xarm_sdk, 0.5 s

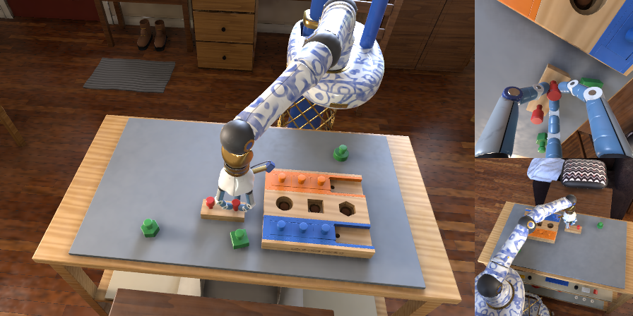R 648 -270 70, 1 -1 -100, 100 -4 1, 17, tips 0 -16 146, 14 8 145, -15 9 146. Base. Camera 1153 -220 843, -65 -6 -76, -10 99 1
arm.set_servo_cartesian([647.7, -269.8, 69.9, 179.6, 0.4, 87.6])
arm.set_gripper_position(104)
arm.move_thumb(0.0, -16.3, 145.6)
arm.move_index(14.5, 8.3, 145.4)
arm.move_middle(-14.6, 9.1, 145.8)
base.move(0.0, 0.0, 0.0)

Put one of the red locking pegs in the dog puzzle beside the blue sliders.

arm.set_servo_cartesian([647.7, -268.4, 87.6, 179.6, 0.4, 87.9])
arm.set_gripper_position(17)
arm.move_thumb(0.0, 3.6, 135.1)
arm.move_index(-10.0, -6.3, 129.0)
arm.move_middle(10.4, -5.3, 129.0)
